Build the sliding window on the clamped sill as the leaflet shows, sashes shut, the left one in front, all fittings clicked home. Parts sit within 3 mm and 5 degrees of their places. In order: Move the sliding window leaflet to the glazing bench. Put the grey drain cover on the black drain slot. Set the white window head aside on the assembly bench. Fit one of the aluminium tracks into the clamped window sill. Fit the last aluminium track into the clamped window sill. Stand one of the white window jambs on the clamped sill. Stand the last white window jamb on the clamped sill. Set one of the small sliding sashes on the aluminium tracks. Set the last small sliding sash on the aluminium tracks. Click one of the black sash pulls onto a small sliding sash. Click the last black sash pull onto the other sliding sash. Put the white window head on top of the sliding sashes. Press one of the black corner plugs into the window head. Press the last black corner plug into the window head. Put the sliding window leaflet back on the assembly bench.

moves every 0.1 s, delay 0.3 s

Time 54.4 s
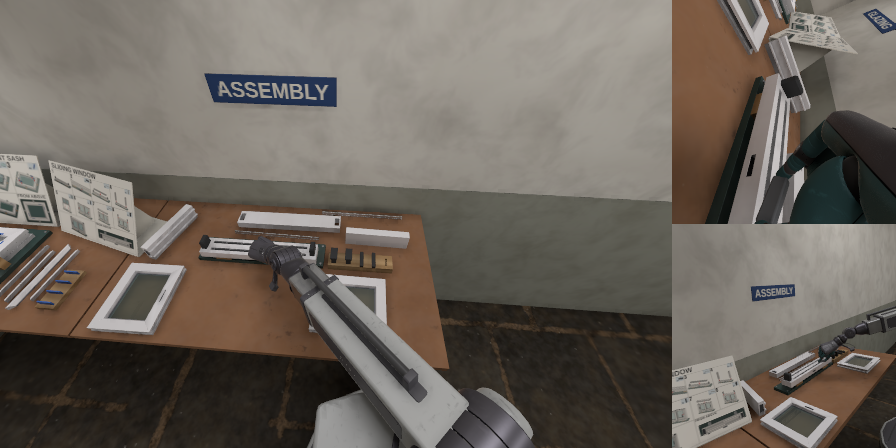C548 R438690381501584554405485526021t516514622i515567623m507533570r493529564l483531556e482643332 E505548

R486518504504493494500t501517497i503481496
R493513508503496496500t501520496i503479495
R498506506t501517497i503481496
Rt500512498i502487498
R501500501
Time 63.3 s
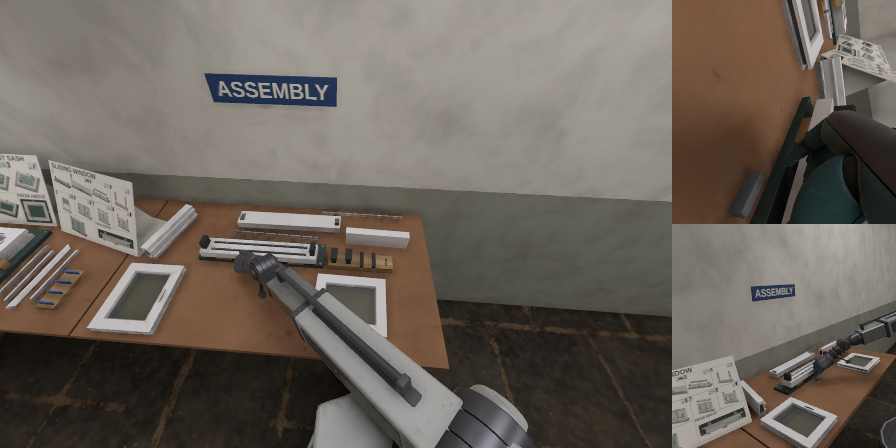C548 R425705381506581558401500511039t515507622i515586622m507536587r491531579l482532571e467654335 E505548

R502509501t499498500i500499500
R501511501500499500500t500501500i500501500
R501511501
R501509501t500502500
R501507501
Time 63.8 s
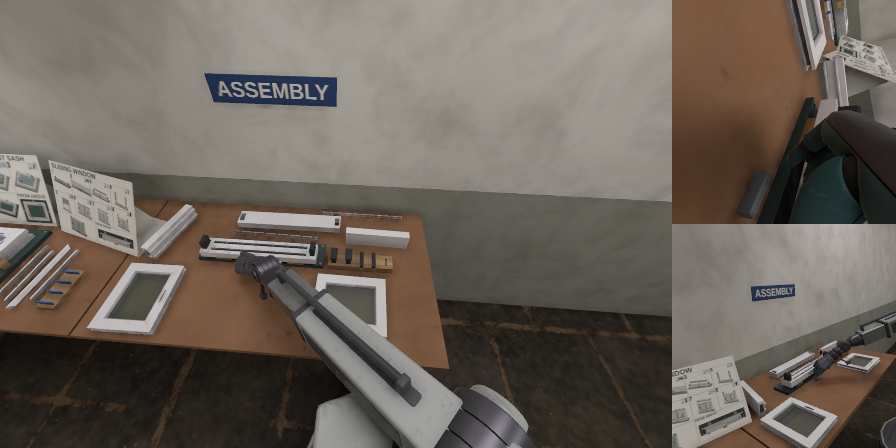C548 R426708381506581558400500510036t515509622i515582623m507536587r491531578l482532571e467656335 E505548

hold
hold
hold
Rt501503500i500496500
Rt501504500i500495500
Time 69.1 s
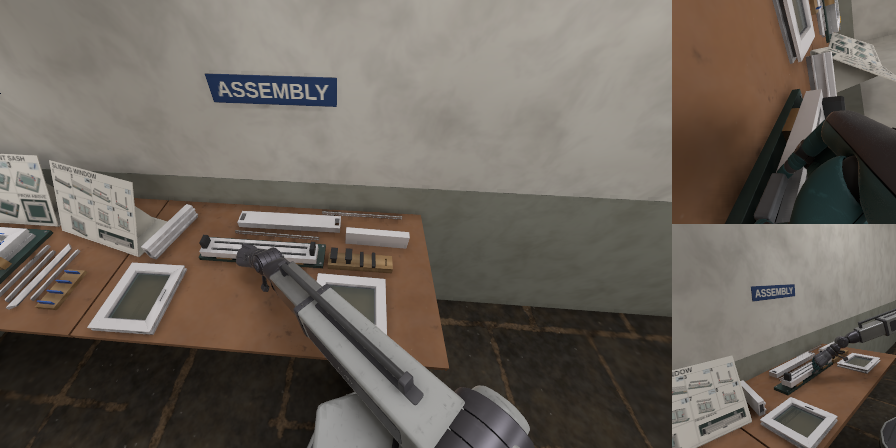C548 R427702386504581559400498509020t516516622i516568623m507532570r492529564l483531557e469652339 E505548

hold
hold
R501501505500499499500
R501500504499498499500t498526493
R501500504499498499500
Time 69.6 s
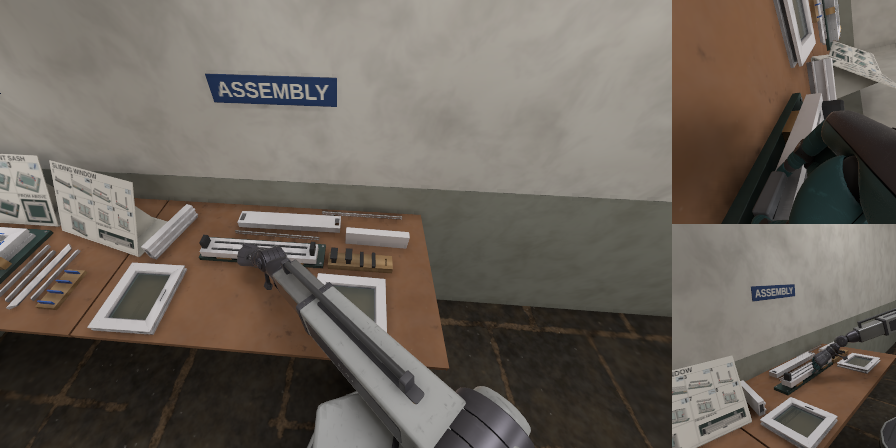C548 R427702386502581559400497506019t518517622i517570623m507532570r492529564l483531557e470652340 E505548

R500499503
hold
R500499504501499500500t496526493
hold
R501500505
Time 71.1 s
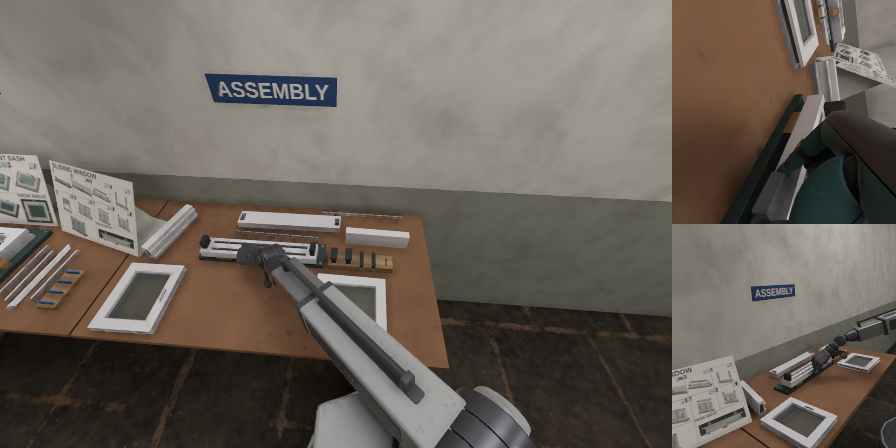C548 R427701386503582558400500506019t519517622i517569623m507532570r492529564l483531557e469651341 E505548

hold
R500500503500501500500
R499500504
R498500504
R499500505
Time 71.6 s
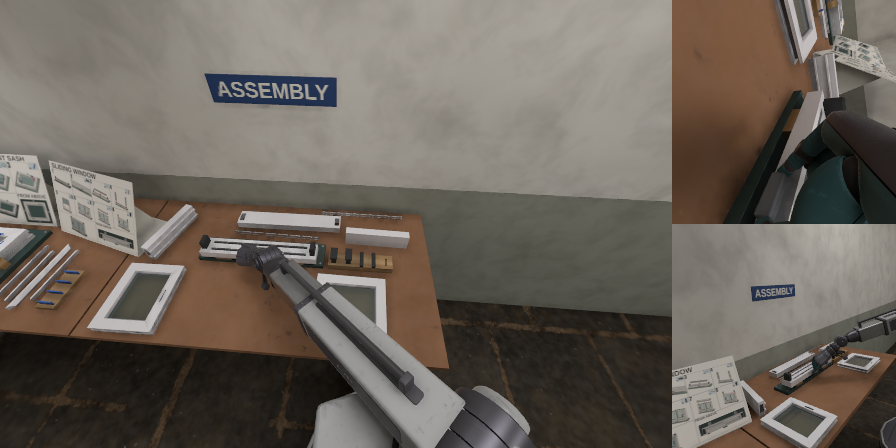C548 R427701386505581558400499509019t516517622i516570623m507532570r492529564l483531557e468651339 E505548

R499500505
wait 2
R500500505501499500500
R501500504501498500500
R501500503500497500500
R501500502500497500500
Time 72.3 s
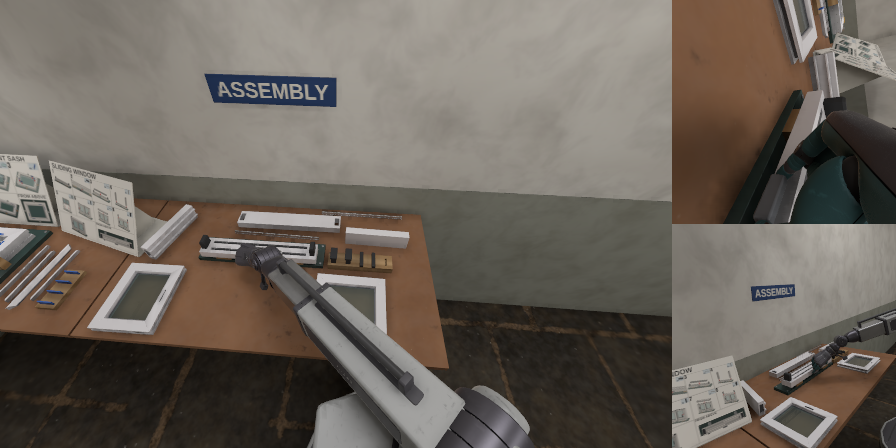C548 R426701386506581558401500510020t515515622i516568623m507532570r492529564l483531557e467651340 E505548

R502500502501497500500
R502500502501497501500
R501500502500497501500
R501501502
R501502503
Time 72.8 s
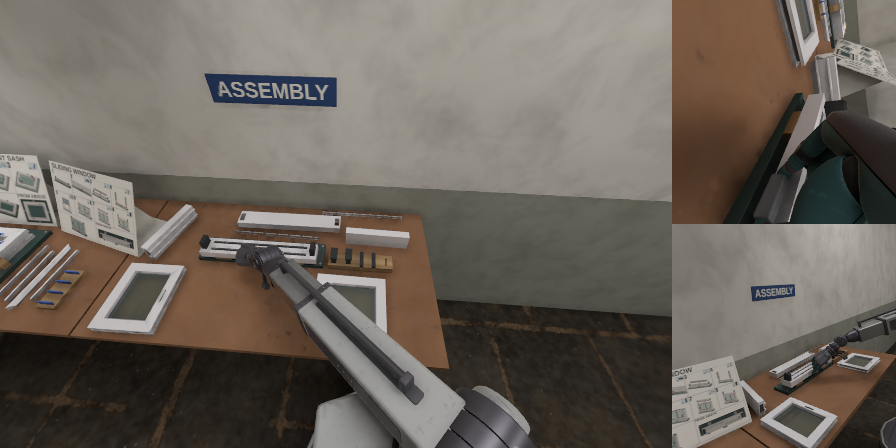C548 R426701385504581558400500507020t516515622i515568623m507532570r492529564l483531557e468651340 E505548

R501502503
R501502504
hold
hold
R501501503
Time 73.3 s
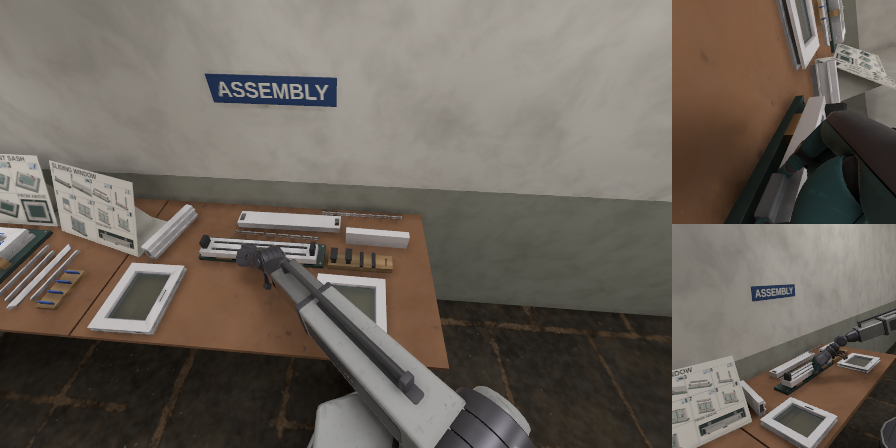C548 R427702385503581558400500505020t515516622i515569623m507532570r492529564l483531557e469651340 E505548

R501500501
hold
R502499501
hold
R502499501
R502499501
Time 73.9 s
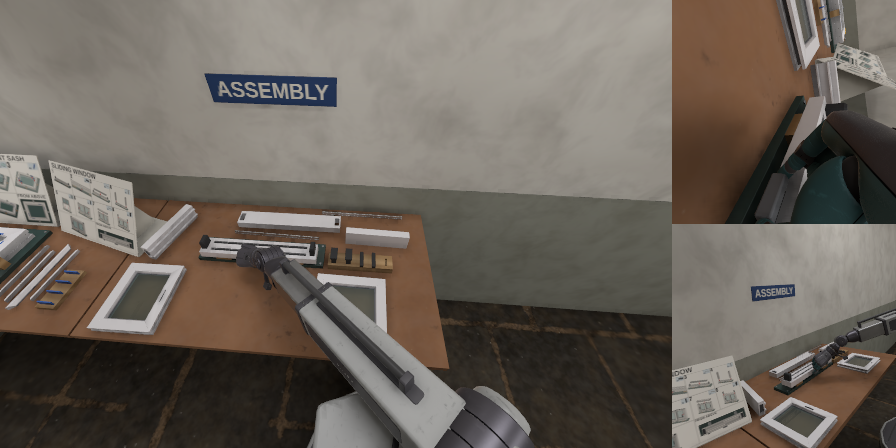C548 R427702385502581558400499505019t515516622i515569623m507532570r492529564l483531557e469651340 E505548

hold
hold
hold
R501500501
hold
hold
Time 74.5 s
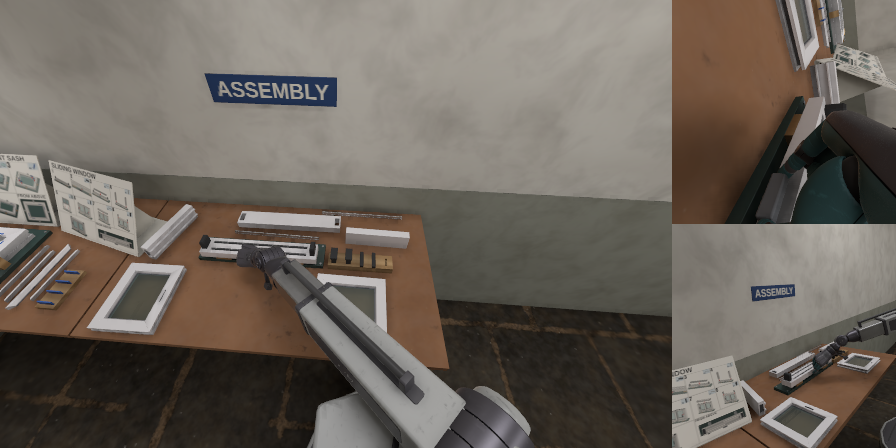C548 R427702385502581558400499505019t514516622i515569623m507532570r492529564l483531557e470651339 E505548

hold
R502499501500500501500
R502499502
hold
hold
R501500503
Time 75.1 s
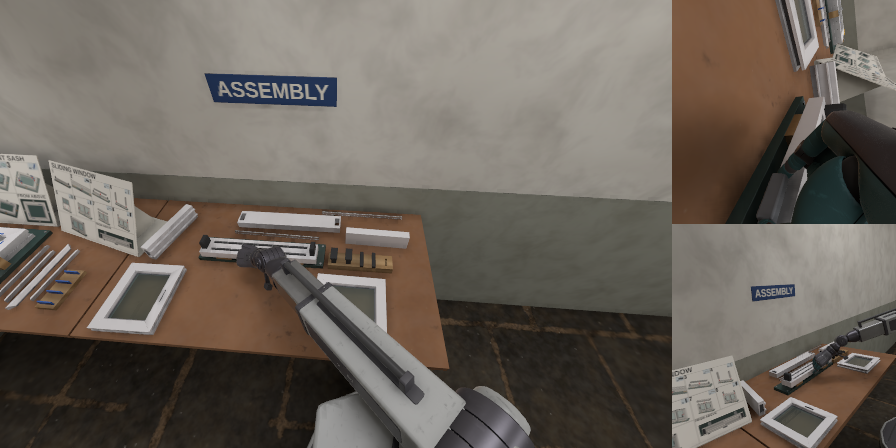C548 R427702384502581558400499505019t513517622i515569623m507532570r492529564l483531557e470651339 E505548

hold
R502500503
hold
R502500503
Rt500526493i504475493
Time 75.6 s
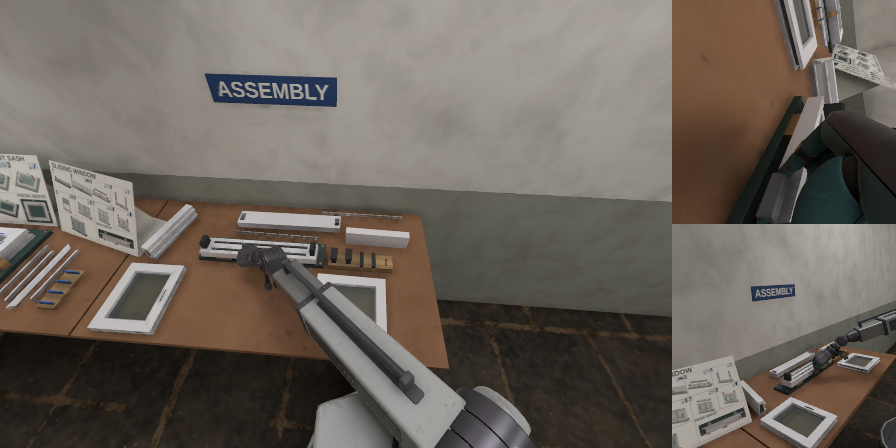C548 R427701385502581558400498505019t513517622i515570623m507532570r492529564l483531557e470651339 E505548

R501500504
hold
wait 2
R501501502501499501500
R501501501
R501501501500499502500
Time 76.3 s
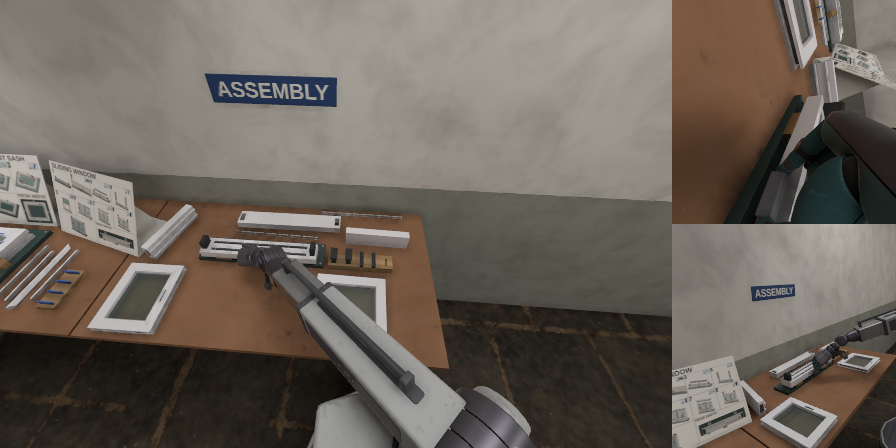C548 R427701385502581558400499505019t515517622i517570623m507532570r492529564l483531557e470651340 E505548

R501500502500499503500
R501500503500499503500t502526493
R501500503500499503500
R502501503
R502501503
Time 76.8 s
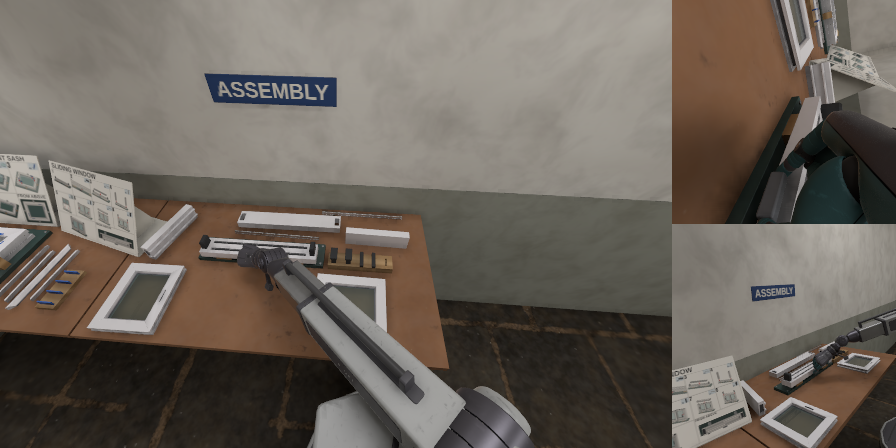C548 R427701385499581559400495505019t514517622i517570623m507532570r492529564l483531557e471652339 E505548

hold
R502500504
hold
R501500503
hold
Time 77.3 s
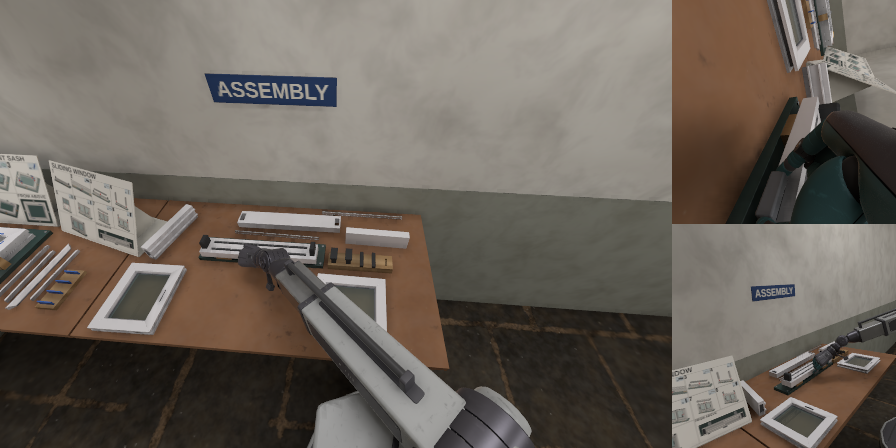C548 R427702385497581559400493505019t515517622i517570623m507532570r492529564l483531557e472653339 E505548

hold
R501500502
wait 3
R501499502
hold
hold
Rt501525494
hold
hold
R502499502
hold
hold
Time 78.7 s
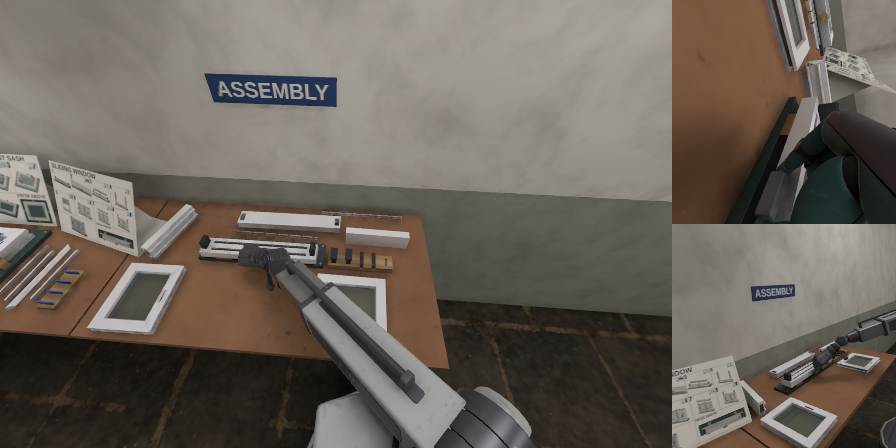C548 R427701385497581559400493504019t516517622i517570623m507532570r492529564l483531557e472653339 E505548

R501499501500501500500
hold
R501499502500502499500
Rt501518496i500482496l501500500
R501499501500502499500t501521495i501480495
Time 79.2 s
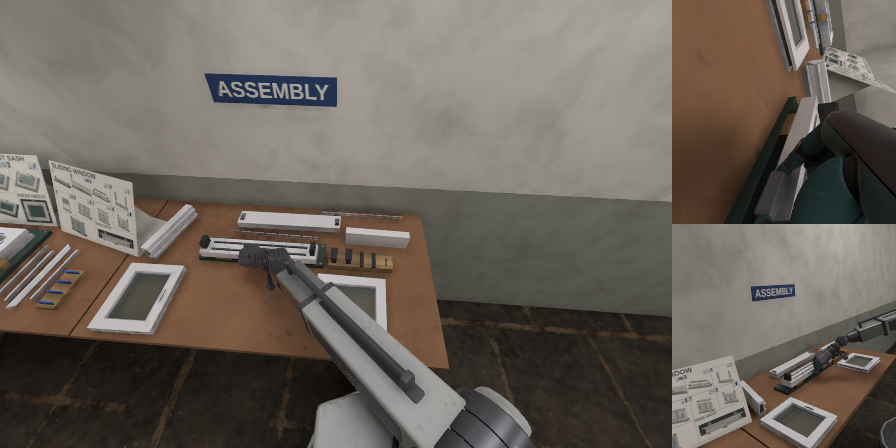C548 R428701385498581558400493505019t516517622i517570623m507532570r492529564l483531557e472652339 E505548

R501499502t501524494i501477494
Rt502526493i503474493
R500499502500500499500
hold
Rt501526493
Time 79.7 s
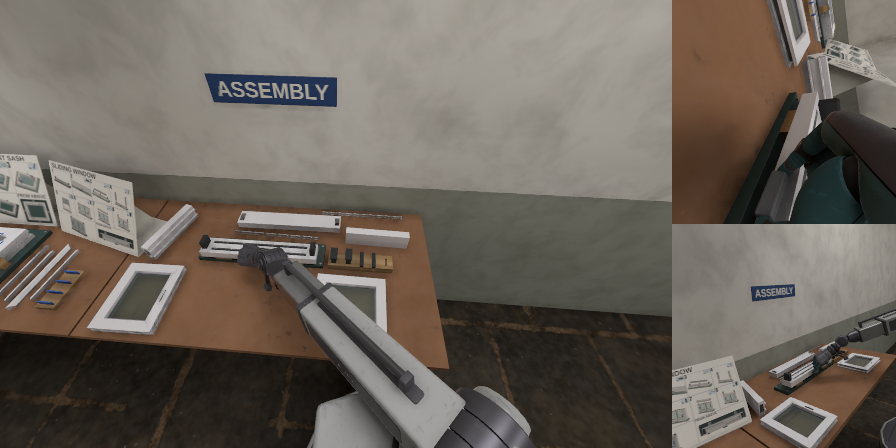C548 R428701385501581558400495508019t516517622i516570623m507532570r493529564l483531557e471652339 E505548

R501500501
hold
hold
hold
R501499500
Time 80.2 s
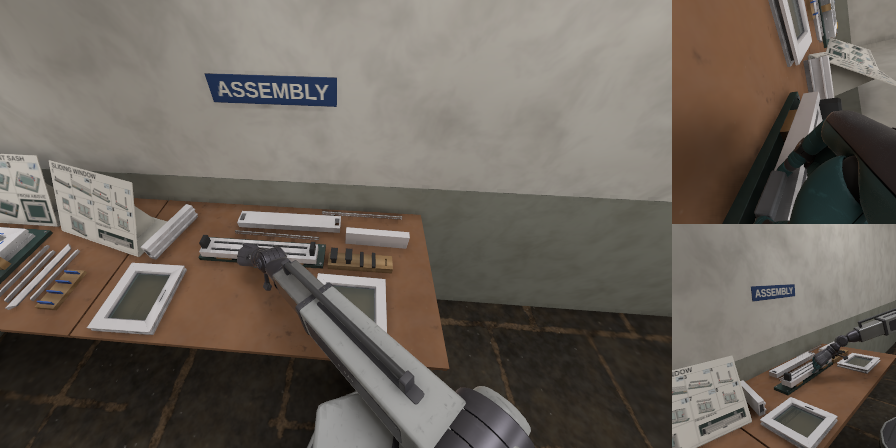C548 R427701385502581558400496508019t516517622i517570623m507532570r493529564l483531556e470652339 E505548

R501500500
hold
Rt502522495i501478495
R501500501t501514497i500486497
Rt501512498i500488498
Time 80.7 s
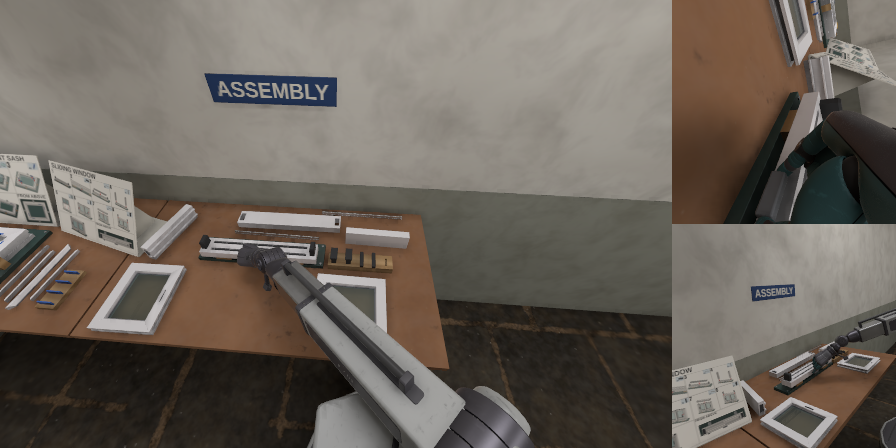C548 R427701385502581558400496508019t515517622i517570623m507532570r493529564l483531556e470652339 E505548

Rt501515498i502486498
Rt501519496i502482496
Rt502521495i503479495
R501500502t502523494i503476494
Rt502526493i504474494
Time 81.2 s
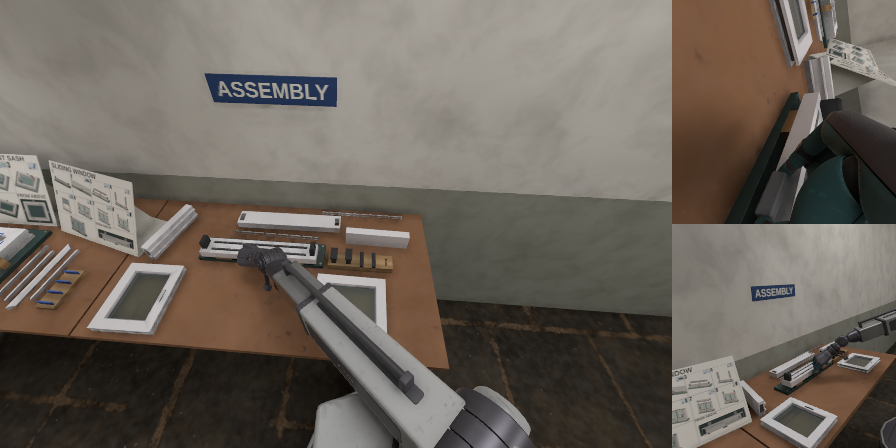C548 R427701385502581558400496508019t516517622i515571623m507532570r493529564l483531556e470652339 E505548

R501499503t501526493
hold
R501500503t500523494i502477494
Rt500526493i502475493
Rt499526493
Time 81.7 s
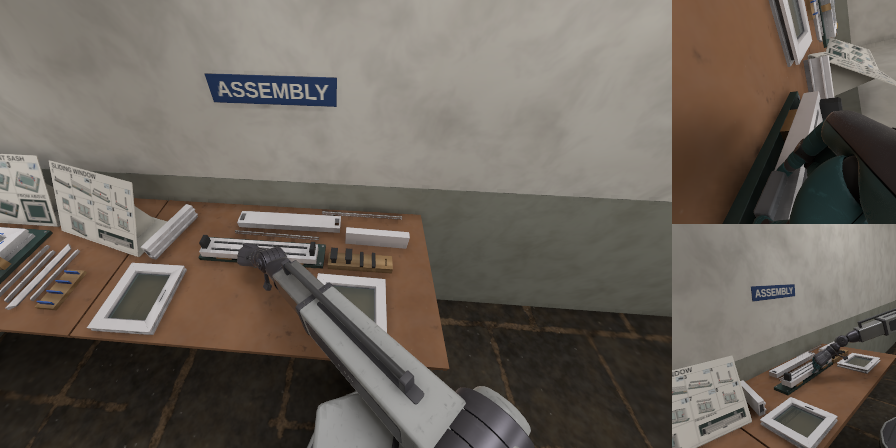C548 R427701386502581558400496508019t517517622i517570623m507532570r493529564l483531556e470652339 E505548

R501500503
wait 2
R501500502
R501500500
R501500499
R501500499
R500500499500500499500
R500500500500500497500t500518496i501482496
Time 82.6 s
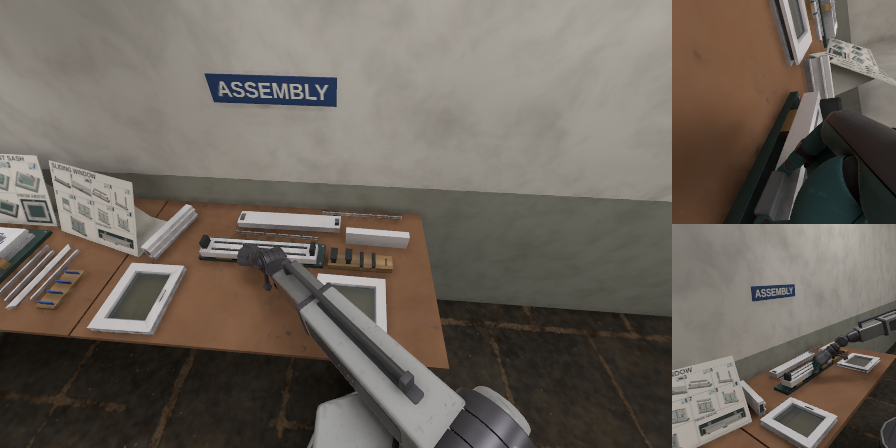C548 R427701385502581558400496508019t516517622i516570623m507532570r493529564l483531556e470652339 E505548

Rt501512498i501488498
hold
hold
Ri501488498
hold
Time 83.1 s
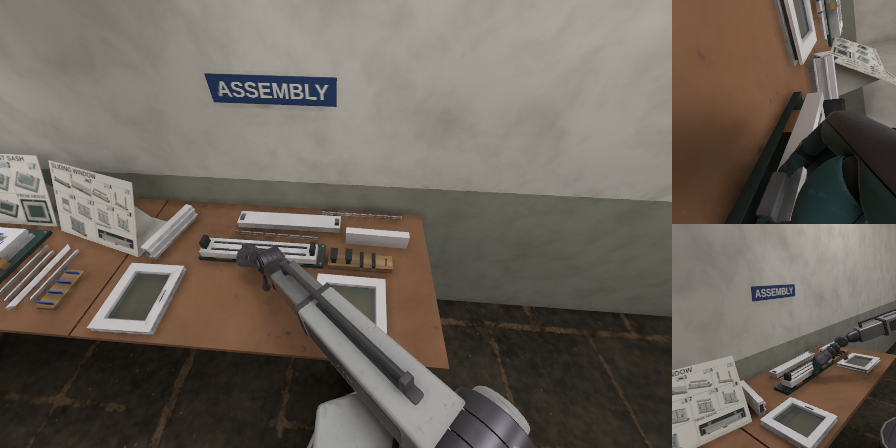C548 R427701385504581558400499508019t514517622i515571623m507532570r493529564l483531556e469651338 E505548

R501500501
hold
R501500502
hold
R501500502
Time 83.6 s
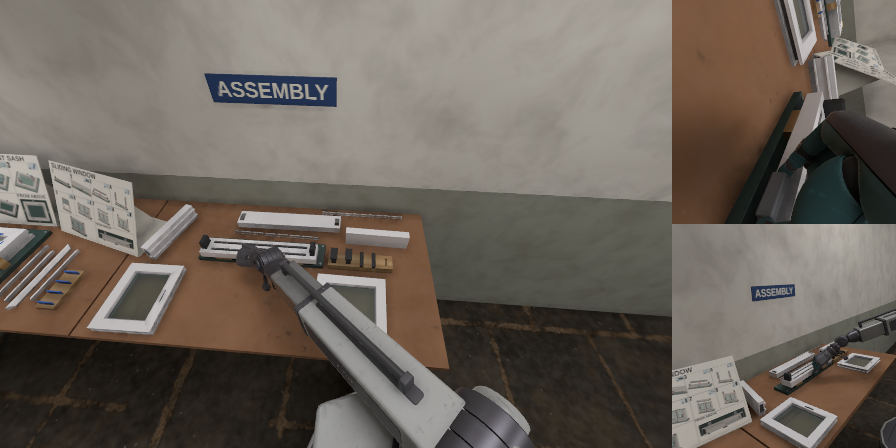C548 R427701385504581558400499508020t514517622i515571623m507532570r493529564l483531556e469651338 E505548

hold
R501501502
R501501503t500515497i502485498
R501500503t500518496i502483497
Rt500520495i503480496
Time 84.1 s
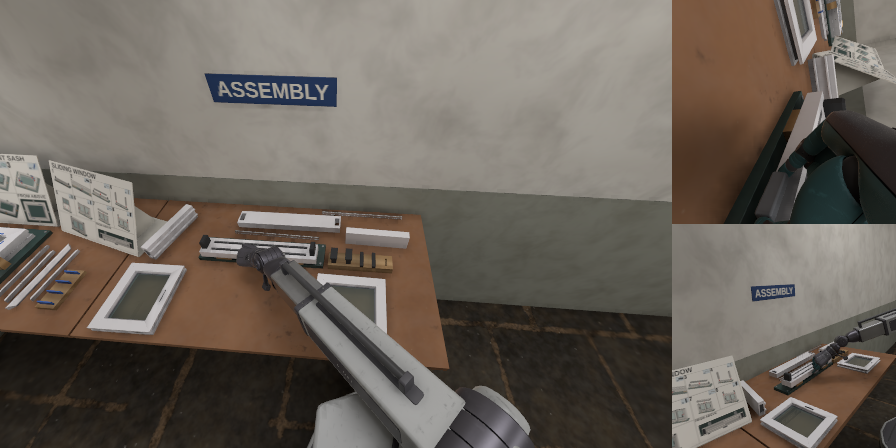C548 R427702385504581558400499509020t515517622i515571623m507532570r493529564l483531556e469651339 E505548

Rt500523495i503478495
Rt500525494i503476494
Rt500526493i503475493
R501500501
R501500500500500499500t499526493
hold
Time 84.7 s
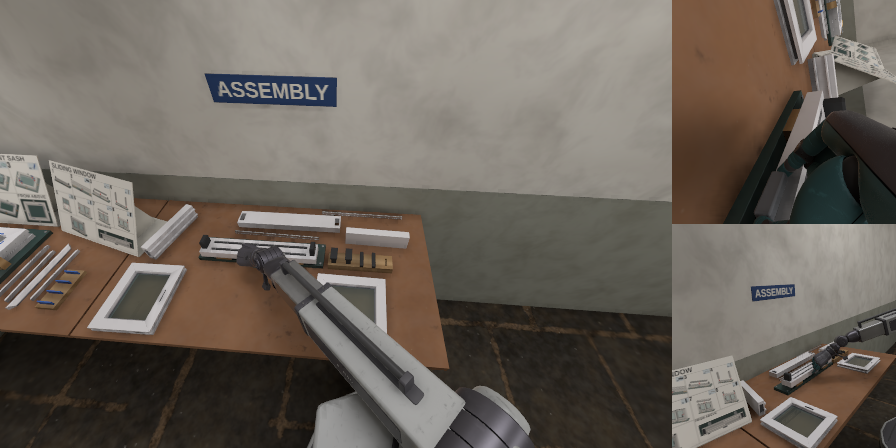C548 R427702386504581558400499509019t516517622i516570623m507532570r493529564l483531556e469652339 E505548

hold
hold
R502500501
hold
R502500502t502525493
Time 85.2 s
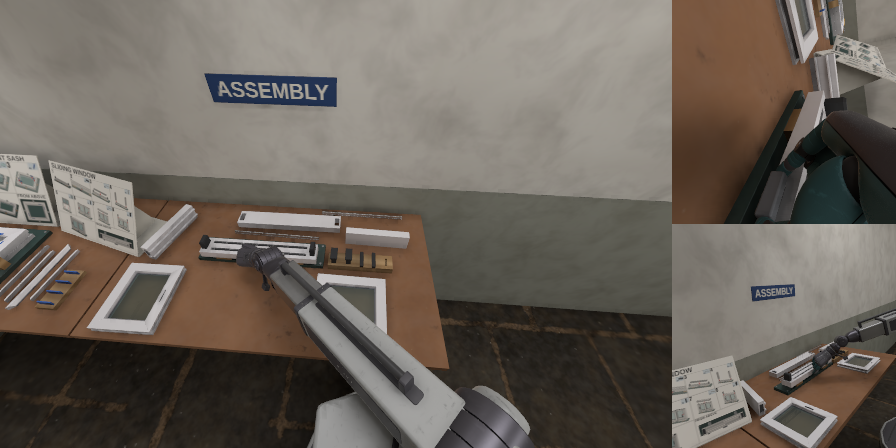C548 R427702385505581558400500509019t515517622i517570623m507532570r493529564l483531556e469651339 E505548

hold
R502500503
R501500503
R501500503
hold
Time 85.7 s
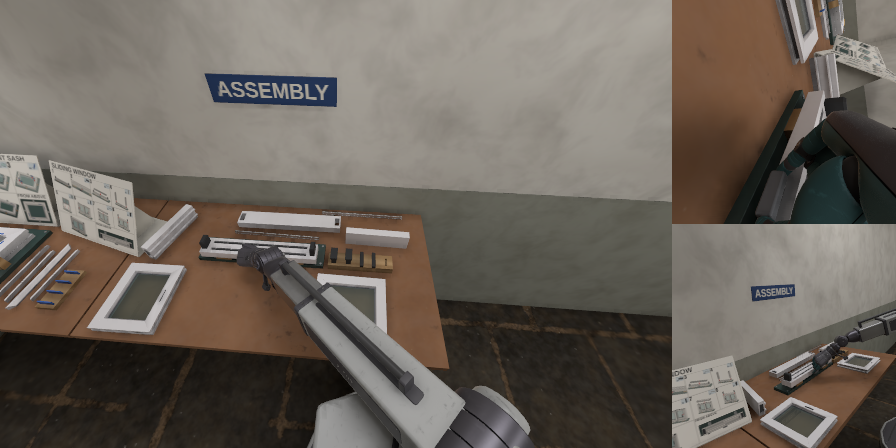C548 R428702385505581558400500509019t515518622i517571623m507532570r493529564l483531556e469651339 E505548

hold
R501500501
R501500500
hold
hold
Rt501522494i501476494
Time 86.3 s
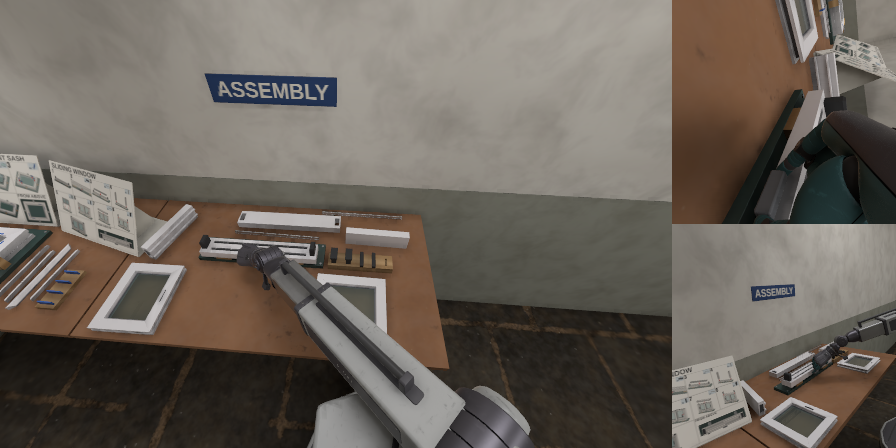C548 R428701386505581558400500509019t516518622i517571623m507532570r493529564l483531556e469651339 E505548

Rt500520495i500479495
R501500502t500512498i500486498
R502499503
R502499504t501515497i502484497
R501500505t500518496i502481496
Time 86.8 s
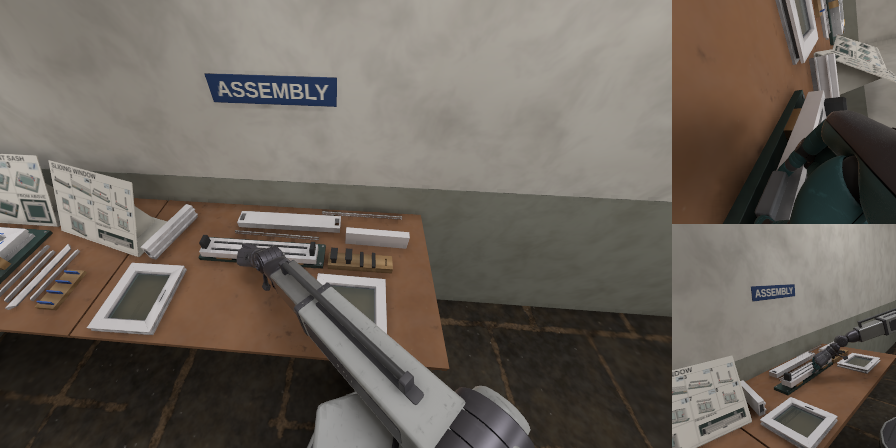C548 R427702385505581558400500509019t516518622i515571623m507532570r493529564l483531556e469651339 E505548

Rt500520495i502478495
R502501505500500500500t499523494i502476494
Rt499525493i502474493
hold
hold
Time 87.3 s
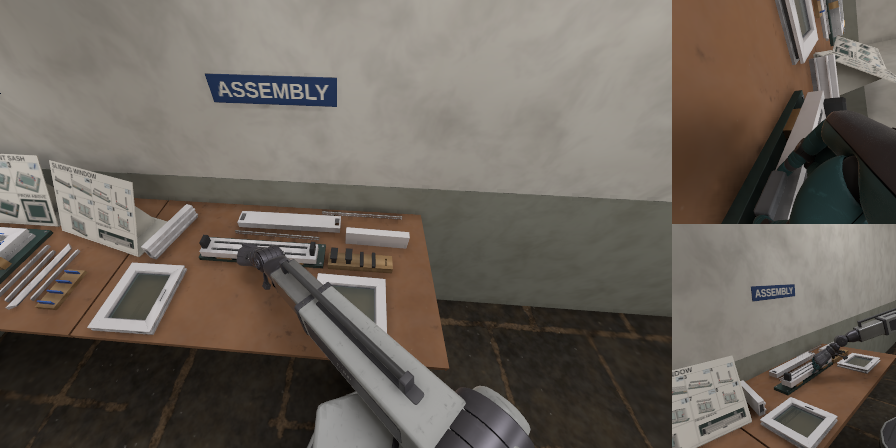C548 R427701386505581558400500508019t517518622i516571623m507532570r493529564l483531556e469651340 E505548

R502500504
R502500502
R501500500
R501500500
R502500500500497500500
R502499500500494500500
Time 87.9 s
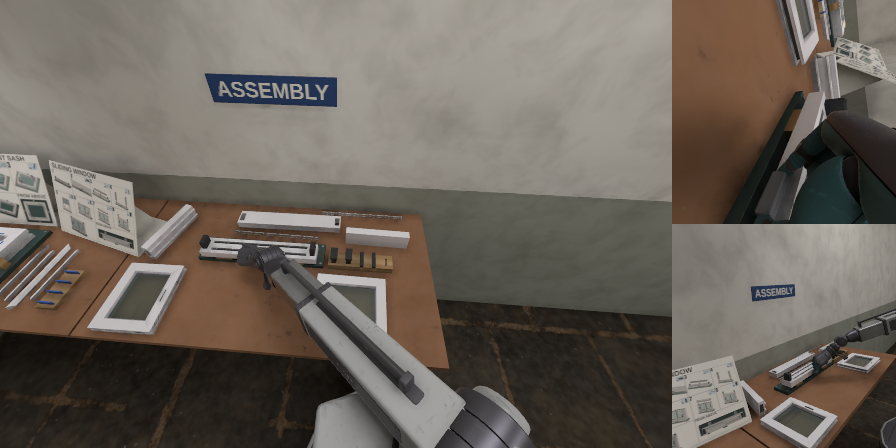C548 R428701385505581558400500508019t516518622i515571623m507532570r493529564l483531556e469651340 E505548

R502499500500492500500
R502500501500492500500
hold
R501500503
hold
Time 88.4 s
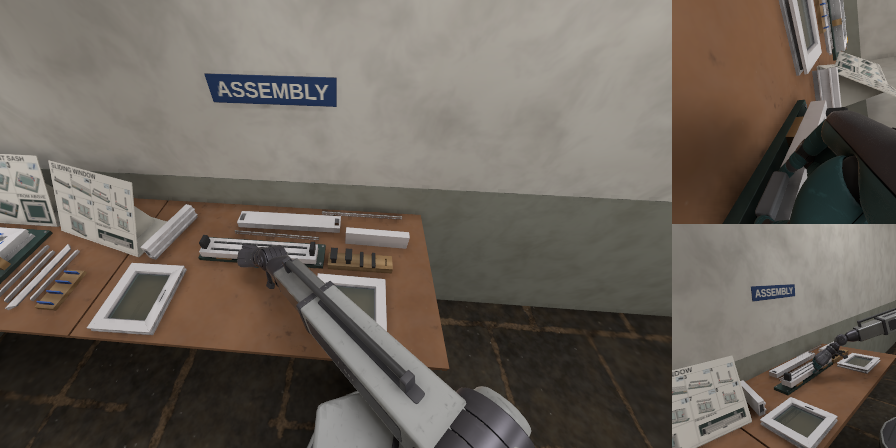C548 R428701385499581559400500499019t516518622i515571623m507532570r493529564l483531556e471651340 E505548

R501501503
Rt498525493
R501502503
hold
hold
R501501504
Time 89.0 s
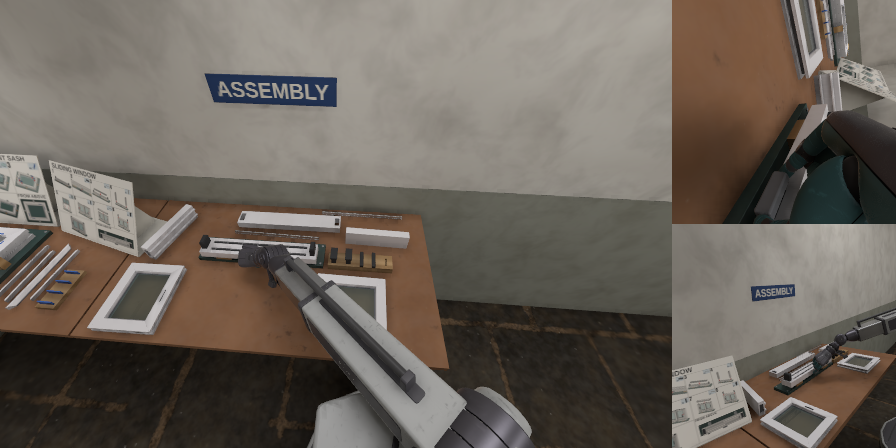C548 R428702385499581558400500497018t517518622i515571623m507532570r493529564l483531556e471651341 E505548

R501500504500499501500t497524493i505473493
hold
hold
R500500500500501500500
R499500497500504500500
R499501493500505500500
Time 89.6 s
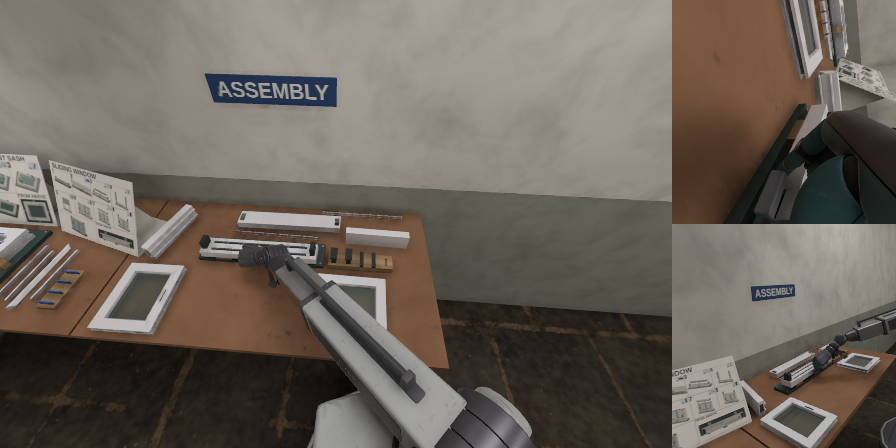C548 R428702385498581558400500497018t517518622i518571623m507532570r493529564l483531556e472651342 E505548

R499501490500505500500
R498504490500504500500t504516497i499481496
R499508492500502500500t506510499i498487497
R500511496t507510499i499487498
R501512499
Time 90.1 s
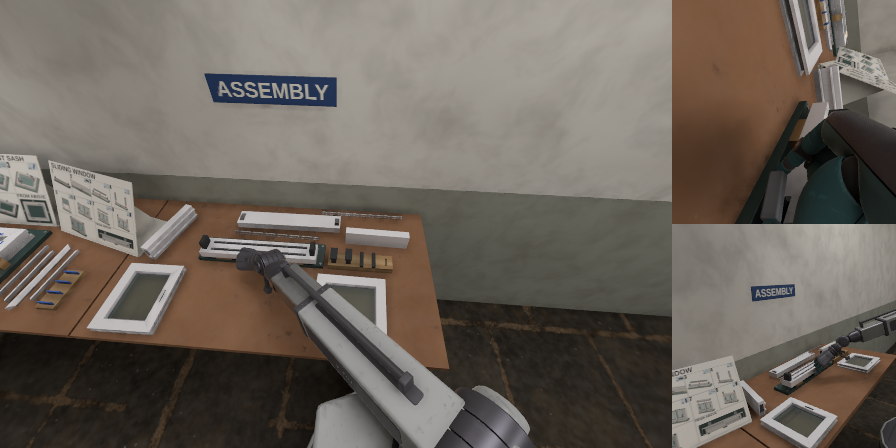C548 R427702381503581558400500505018t509519621i519571623m507532570r493529564l483531556e470651337 E505548

R501512500t502513498i501488498
R501511501
R500506501
hold
hold
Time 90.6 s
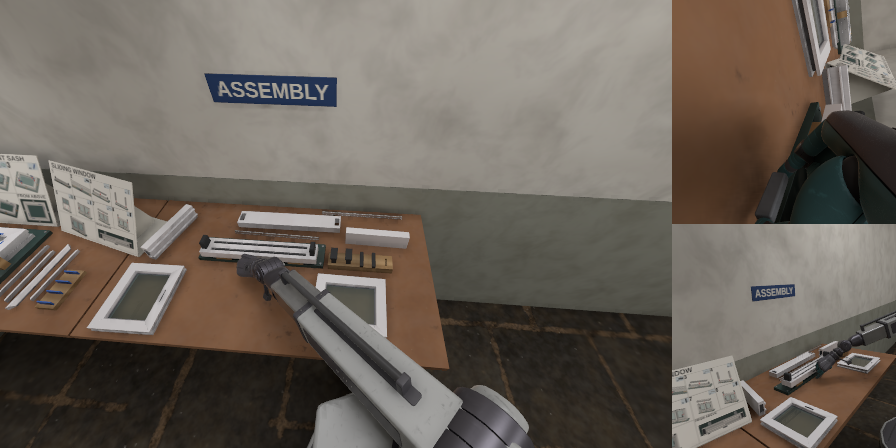C548 R427709379504581558400500506020t515516622i515570623m507532570r493529564l483531556e469656334 E505548

hold
R501502501
R501505501
R501506501
R501505501
hold
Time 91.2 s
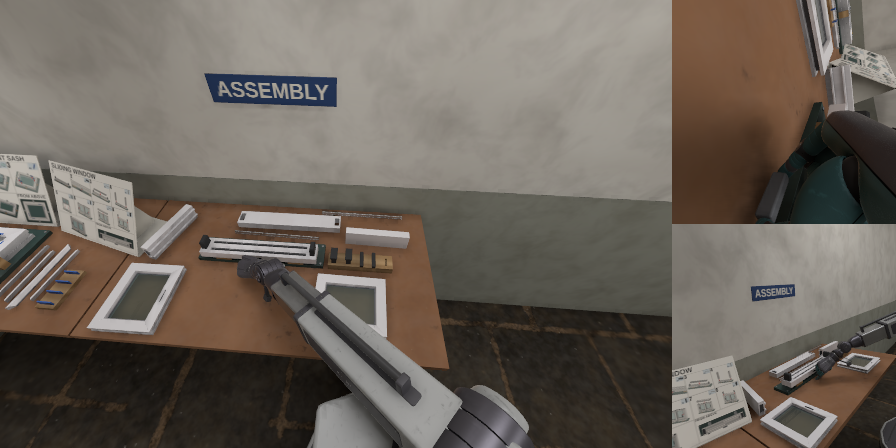C548 R427710379503581558400500506020t515516622i515570623m507532570r493529564l483531556e469658335 E505548

Rt501514498i502487498
Rt501513498i502488498
Rt501516497i502486497
Rt501513498i501488498
Rt500504500i500496500r500500499
Rt500499500i500501500r500500499
Rr499500500
Rt500499500i500501500r499500500
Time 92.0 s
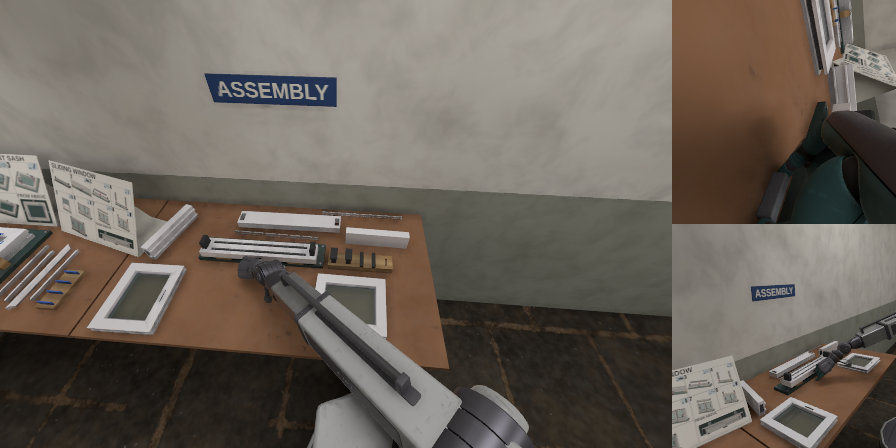C548 R427712379503581558400500506020t514517622i515571623m507532570r493529564l483531556e469660335 E505548

Rr500500499
Rt501497500i500503500r500500499
Rt501493500i500508500m500500504r500500503l500499503
Rt502490499i500511499m500501507r500499505l499500508
Rt502490499m500500509r499502509l500500506
Rt502493499m500503510r499502507l499502510
Rt502497500i500502500m499502508r499501504
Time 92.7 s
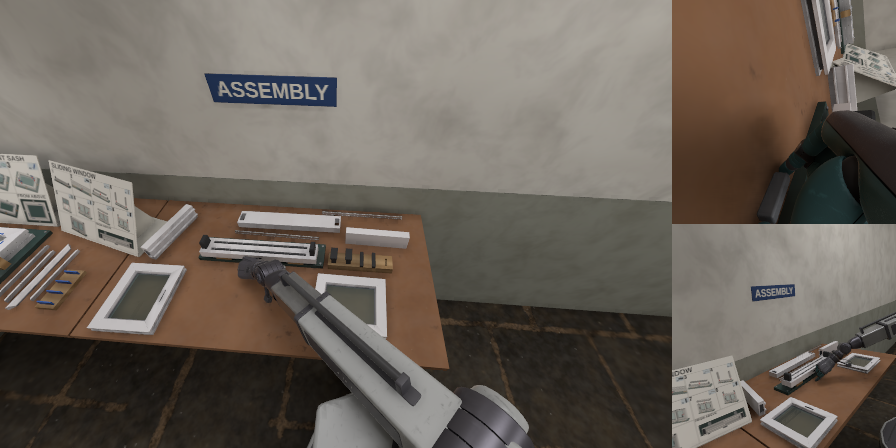C548 R427712379504581558400500506026t513513622i515576623m507532570r493529565l483531557e469660335 E505548

Rt502499500m499503507r500501503
Rt502501500m500501503r500501503
Rm500501503l501501502
Rt502502501m500501502
Rt502503501
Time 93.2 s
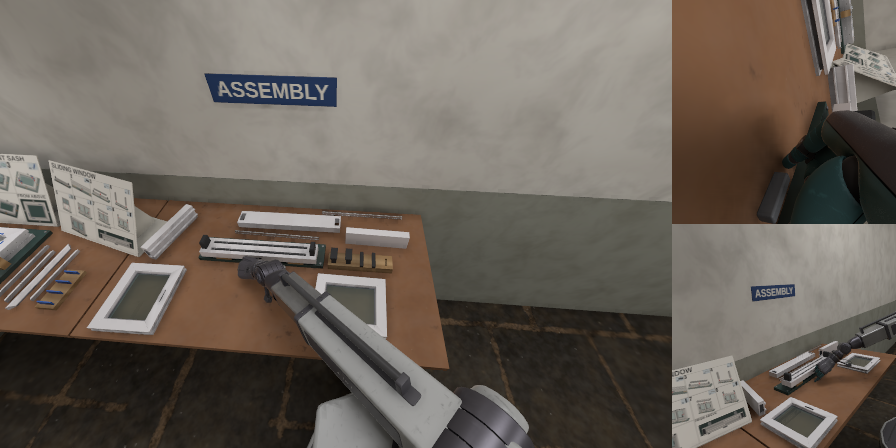C548 R427712379504581558400500506041t515504621i515585623m506535585r492530576l482532569e469660335 E505548

Rl500500501
Rt502504500
R501500500
R500499499t502504500
R500498498t502503500
R500498497
R501499498t499500500
R501500499t498500500
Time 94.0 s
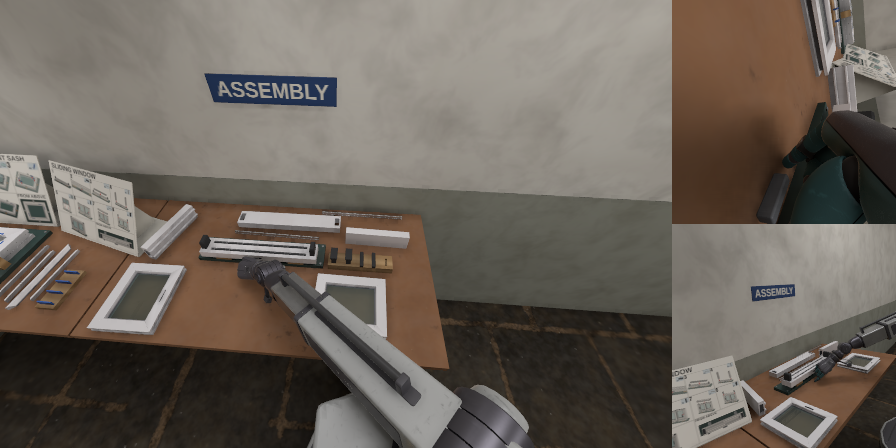C548 R426712379504581558400501506038t516508622i515585623m506536587r492531578l482532570e469660334 E505548

Rt498501500
Rt499501500
hold
Rt500501500i500497500
Rt500504500i500495500
Ri500495500
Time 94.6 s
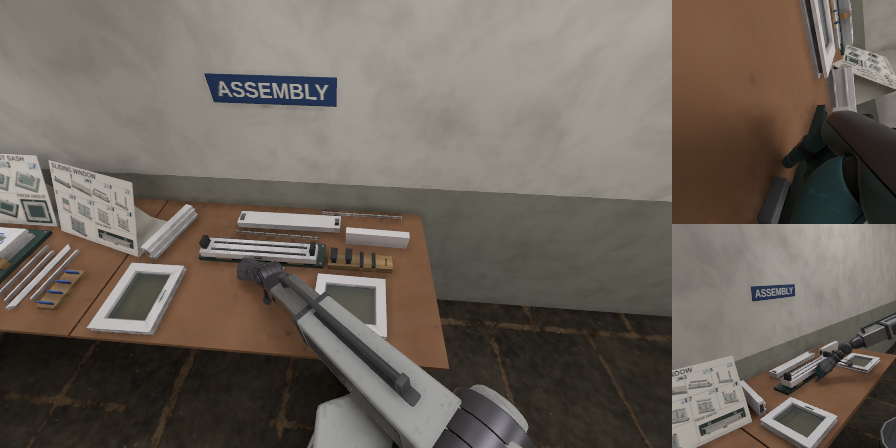C548 R426712378503581558400500506036t515510622i515585623m506536587r492531578l482532570e469659333 E505548

Ri500494500
Rt500502500i500494500
Rt500502500i500495500
Rt500503500i500495500
Rt500503500i500496500
Rt500503500i500496500
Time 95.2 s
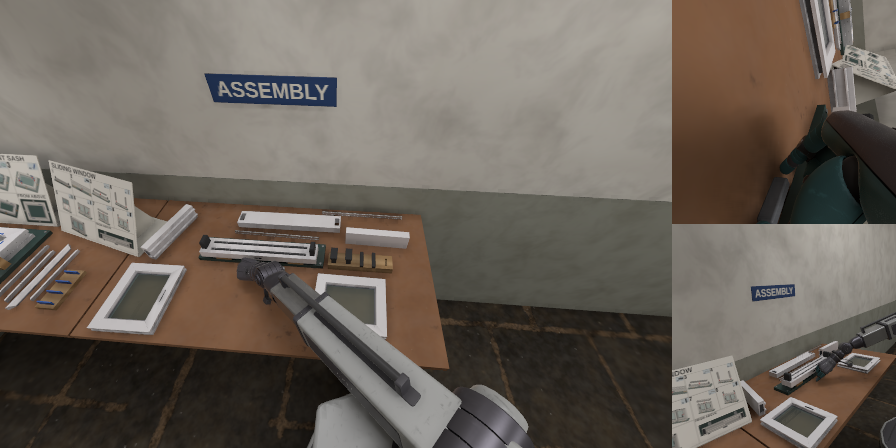C548 R426712378503581558400500506027t515514622i515576623m506536587r492531578l482532570e469659333 E505548

Rt500501500i500499500
Rt501511498i501490498m500499497r500499498l501500498
Rt502520495i502480496m500498496r500499496l502499496
Rt502524494i503476495m500498496
Rm500498496r500499496l502499496
Rt502524494i503476494m500498496r500499496l501499496
